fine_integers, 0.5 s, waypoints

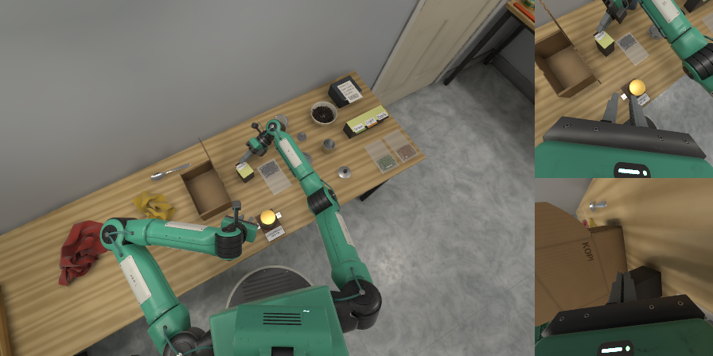R 718 -15 76, -34 82 -47, 17 -44 -88, 2. L 413 18 259, 46 -27 -85, -50 -87 0, 20. Base. Camera 194 -7 1221, 34 -8 -94, -24 -97 0
71764,-1531,7554,-20316,-3926,2460,198,41309,1810,25865,27895,-7470,7968,2044,0,0,0

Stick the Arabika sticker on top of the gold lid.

70350,-1764,10947,-20330,-3893,2428,0,41295,1849,25835,27890,-7480,7979,2044,-11,27,1
